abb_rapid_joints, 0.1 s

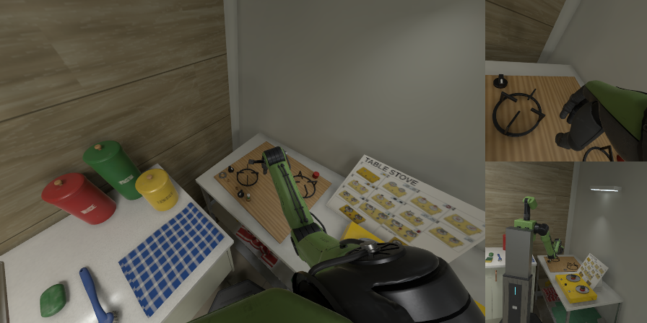R joints 18 15 96 -81 23, 572 -286 995, -1 0 -100, 91 -41 0, 25, tips 15 27 125, 23 66 126, 6 66 125, -10 40 66. Torso joints 861. Base. Head -18 48. Camera 125 -25 1614, 64 -21 -74, -31 -95 0
MoveAbsJ [18.3,14.8,96.0,-80.5,23.5], vmax, fine, tool0;
g_MoveTo 24.6;
Set_thumb [14.8,26.7,124.6];
Set_index [23.3,66.4,125.8];
Set_middle [5.9,66.1,125.4];
Set_ring [-10.1,40.1,66.0];
Set_torso [860.7];
Set_base [0.0,0.0,0.0];
Set_head [-18.1,48.0];

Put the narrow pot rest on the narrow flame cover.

MoveAbsJ [24.1,11.4,86.3,-75.2,17.1], vmax, fine, tool0;
g_MoveTo 15.4;
Set_thumb [15.3,31.0,123.6];
Set_index [23.3,63.0,125.2];
Set_middle [6.0,63.1,124.9];
Set_ring [-10.2,40.3,65.2];
